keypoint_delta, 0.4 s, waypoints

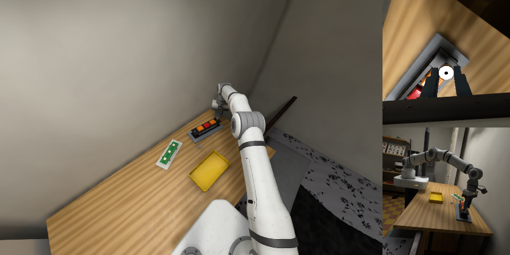R 195 652 659, 1 100 -1, 98 -1 -20, 25. Base. Head 45 50. Camera 1633, 0 77 64, 100 0 0

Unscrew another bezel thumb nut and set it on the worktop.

R542504498509501513488501488 B500500500
